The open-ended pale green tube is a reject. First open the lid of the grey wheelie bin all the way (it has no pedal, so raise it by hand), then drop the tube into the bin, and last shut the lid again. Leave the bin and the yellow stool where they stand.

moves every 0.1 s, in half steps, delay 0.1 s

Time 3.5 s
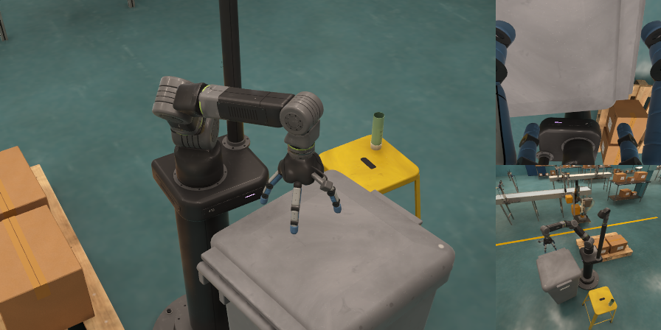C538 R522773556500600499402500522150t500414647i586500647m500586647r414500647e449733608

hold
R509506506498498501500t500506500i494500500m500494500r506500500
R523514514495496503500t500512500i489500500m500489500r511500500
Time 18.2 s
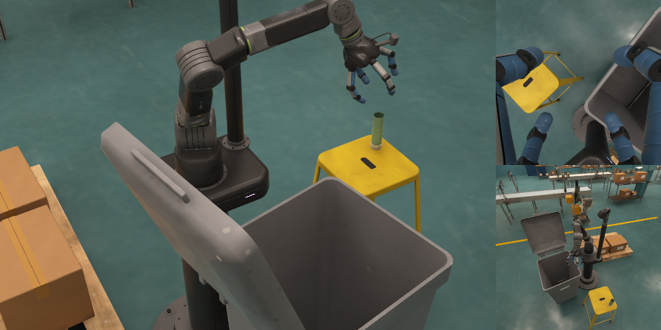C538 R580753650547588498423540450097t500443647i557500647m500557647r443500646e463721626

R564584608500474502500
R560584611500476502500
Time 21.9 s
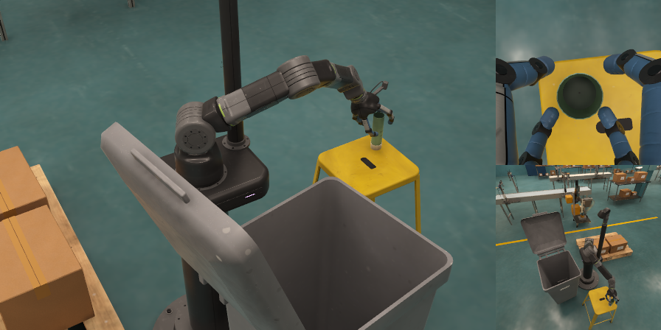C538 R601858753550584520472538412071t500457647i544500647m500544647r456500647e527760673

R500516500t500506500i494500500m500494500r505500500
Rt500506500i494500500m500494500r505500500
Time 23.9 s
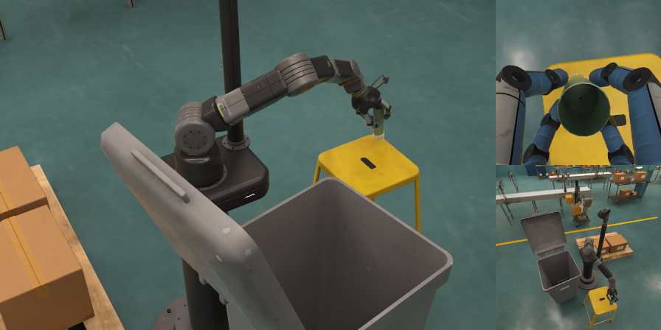C538 R601848753550584520472538412038t500474646i526501646m500528646r474500646e526757671

R489412417500510500500
R486414398500512500500
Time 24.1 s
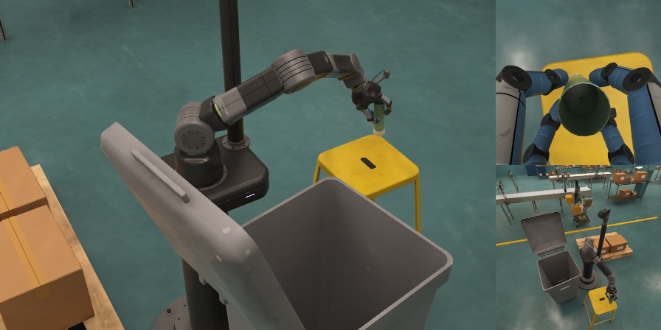C538 R600841748551584519470538413038t500474646i526501646m500528646r474500646e523752668

R485416385500514500500
R483422376500514502500
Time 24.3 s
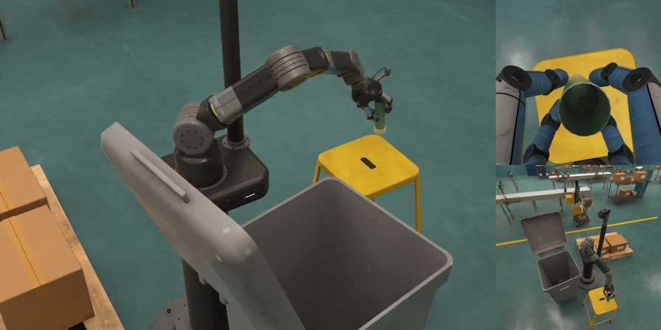C538 R599834739552584518467538414038t500475646i526501646m500528646r474500646e519746662

R481426374500516502500
R480430372500516502500
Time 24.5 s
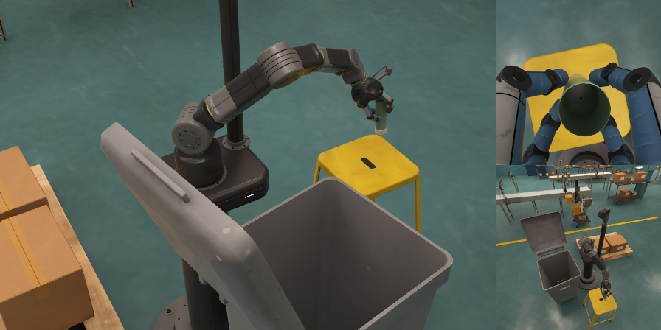C538 R598828729552584516463539415038t500475646i526501646m500528646r474500646e514740656

R478434369500516500500i490498496r509502496
R477438367500518500500
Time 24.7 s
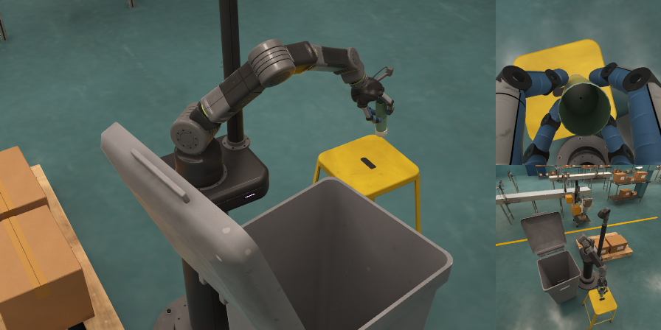C538 R596822719552584513459538417038t500475646i526501646m500528646r474500646e508734650

R475442366500518500500
R473446366498518501500
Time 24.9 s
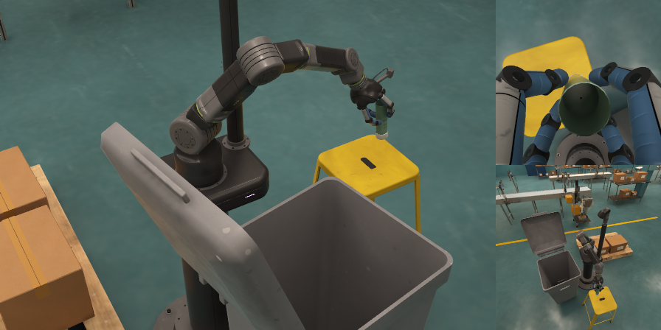C538 R594817708553584511456539419038t500475646i526500646m500528646r474500645e501730645

R473450364498518501500
R472454361500518502500
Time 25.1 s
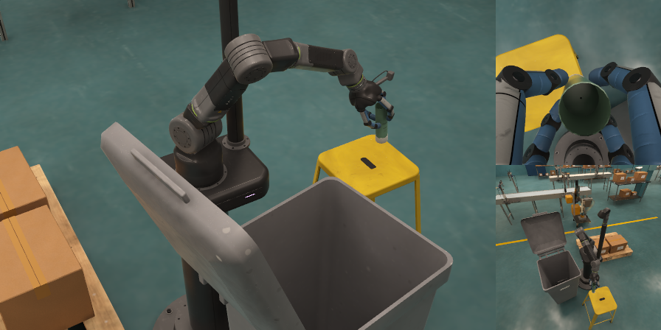C538 R592813697554584508452538421038t500475646i526500646m500528646r474500645e493726641

R472458361500520500500
R470462361500520500500
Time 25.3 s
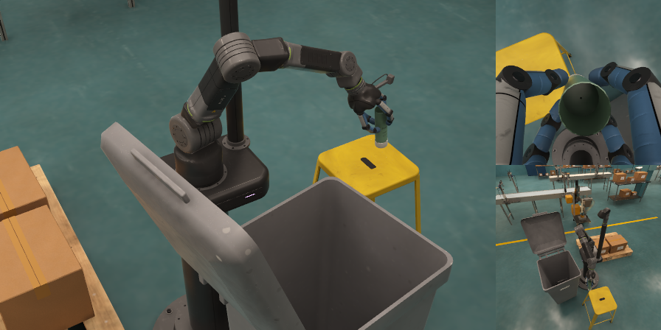C538 R590809686554584505448538424038t500475646i526500646m500528646r474500645e486723638

R470466361500520500500
R466470358500522500500
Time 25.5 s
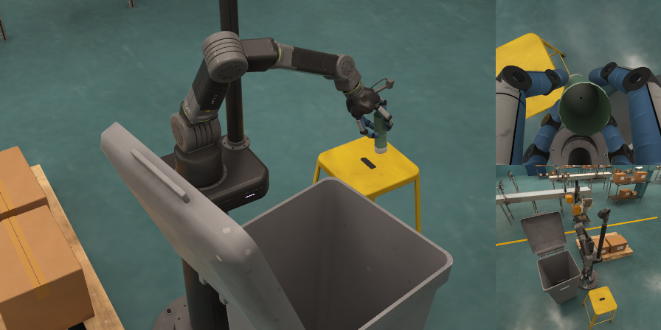C538 R588806674554584502443538427038t500475646i526500646m500528646r474500645e479721636

R464474358500522500500
R462480357500522500500
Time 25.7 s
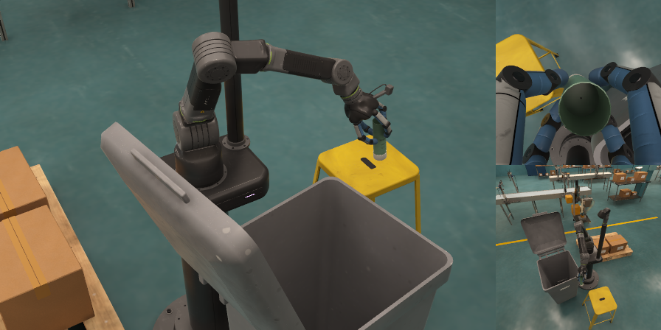C538 R585804663554584499439539431038t500475646i526500646m500528646r474500645e472720633

R462486357500522502500t500505498m501489495r508503497e434502474
R461492357500524502500e440504475
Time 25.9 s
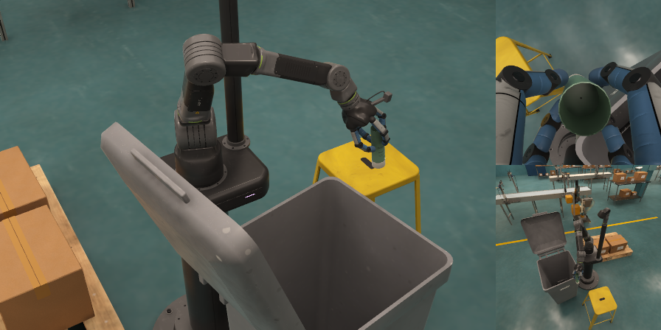C538 R582802651554584496435539434038t500475646i526500646m500528646r474500645e466719631

R458496358498524501500
R456504358498524500500
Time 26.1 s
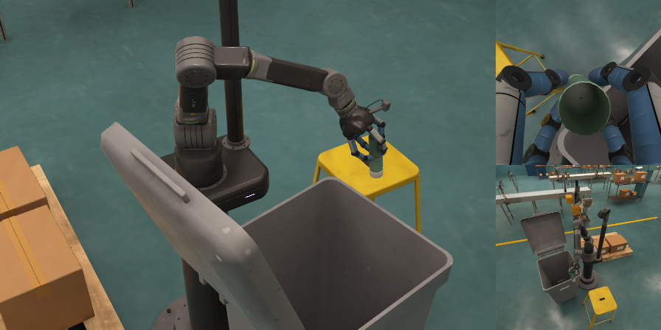C538 R579801640553584492431538439038t500475646i526500646m501528646r474501645e461720629

R454512359500524500500
R451522363500526500500
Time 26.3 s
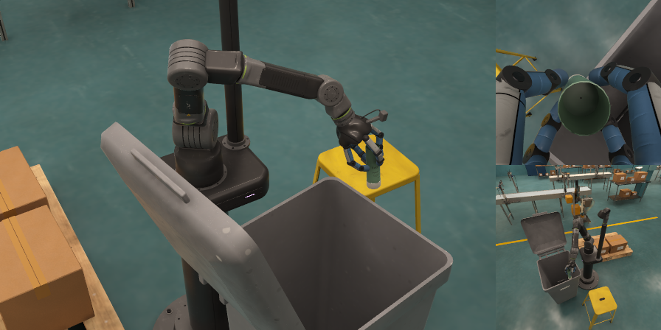C538 R575802628553584489427538443038t500475646i526500646m501528646r474501645e457720627

R448530366500526500500
R447540370498526500500e470504495
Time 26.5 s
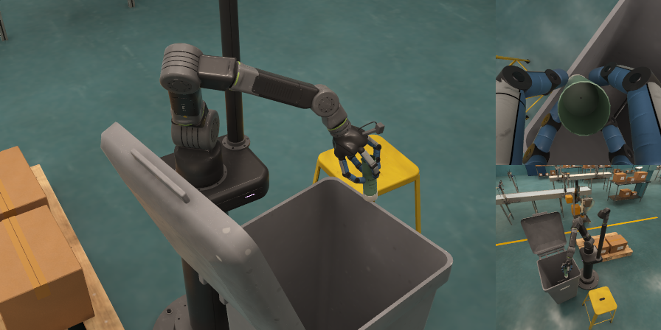C538 R571804617552584485423538449038t500475646i526500646m501528646r474501645e453721624

R445548371500526500500e480502497
R443558379500526500500i489500496r508501497e488502497
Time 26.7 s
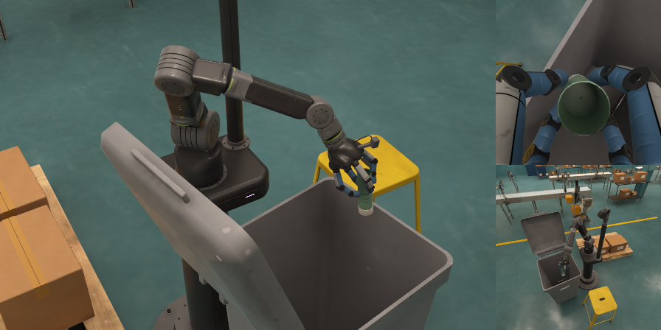C538 R567807606551584481420538454038t500475646i526500646m501528646r474501645e450722623

R441568385500526500500
R442574398498526500500
